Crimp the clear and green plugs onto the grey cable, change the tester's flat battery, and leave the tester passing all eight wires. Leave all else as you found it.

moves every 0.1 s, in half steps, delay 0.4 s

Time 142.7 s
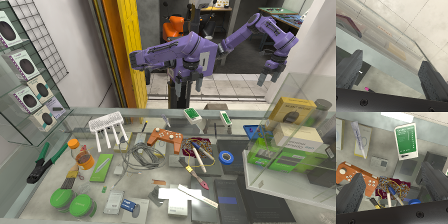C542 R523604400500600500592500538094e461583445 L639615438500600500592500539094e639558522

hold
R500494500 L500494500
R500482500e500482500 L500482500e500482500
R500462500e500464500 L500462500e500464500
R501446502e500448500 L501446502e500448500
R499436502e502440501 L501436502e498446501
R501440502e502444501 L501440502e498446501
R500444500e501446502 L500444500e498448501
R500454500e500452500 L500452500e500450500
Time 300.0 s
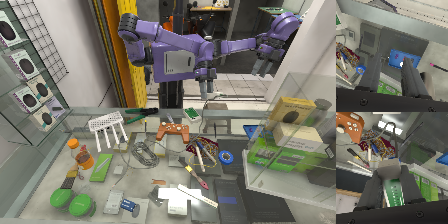C542 R549609394509583444588519543031e464543428 L614594419482596480598517496035e647581502

R554534494523524492500
R549540499521522492500
R545544505517518495500
R541548508516516498500
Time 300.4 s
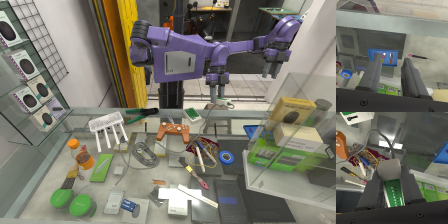C542 R559613392506590457595508530031e474548426 L627598423495597474599502487035e647586508

R538554511515512500500
R535558516515510500500e543550499
R528558521516508500500e534548497
R522554529519506501500e528544497
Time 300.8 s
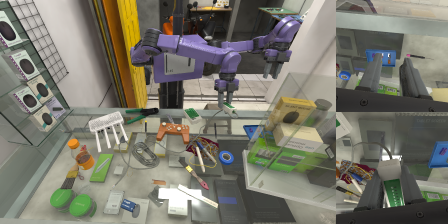C542 R568620391504595469599501516031e485556425 L628598422496597475599500486035e647585508

R514548538521502501500e519536495
R508546547523500502500
R503544551525496502500
R501538549525496502500
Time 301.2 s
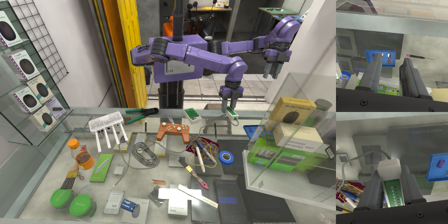C542 R575632395501598480600500509031e494566425 L628598422496597475599500486035e647585508

R501526535517496502500
hold
hold
hold
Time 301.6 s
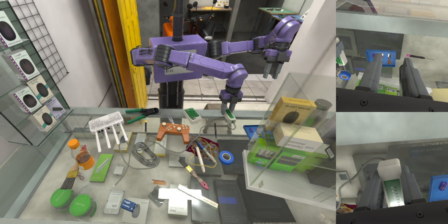C542 R577639402500600492600500509031e496570425 L628598423496597475599500486035e647585508

hold
hold
R497498497
hold
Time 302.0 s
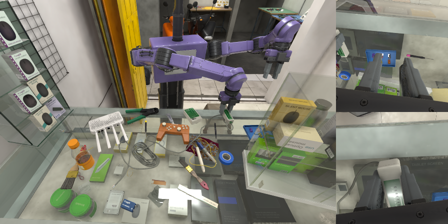C542 R577643406500600500599500510031e497573424 L628598423496597475599500486035e647585508

R497500497
hold
hold
R521502501501500489500
R542504503503500479500
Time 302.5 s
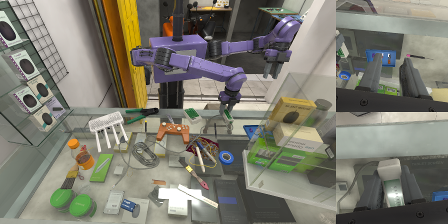C542 R577642406500600500599500510031e496572424 L628598422496597475599500486035e647585508

R555508504503500472500
R553514505503500472500e497524490
R538522502503500479500
R521528501
R508522500 L498500499
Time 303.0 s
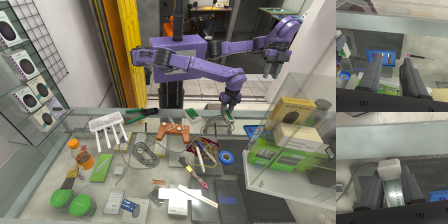C542 R580643406505600500599495510031e497573424 L628598423496597475599500486035e647585508

R502512501499500498500
hold
hold
hold
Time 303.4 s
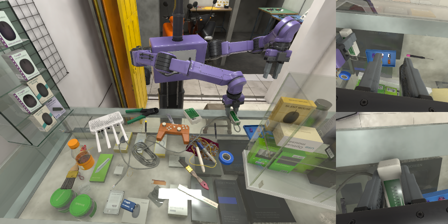C542 R587646406518598502598482510031e497577423 L628598422496597475599500486035e647585508

hold
R503504505
R504508509
R496508507500500506500
R482506501500500515500
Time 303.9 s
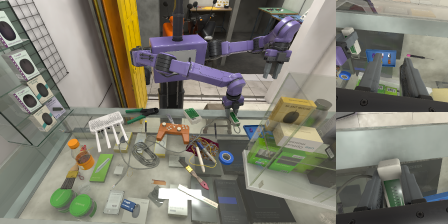C542 R588648406519598502598481510031e497578423 L628598422496597475599500486035e647585508

R470508497499500519500
R465508495497502521500 L500500500
R463506493497500521500
R465506493499500521500
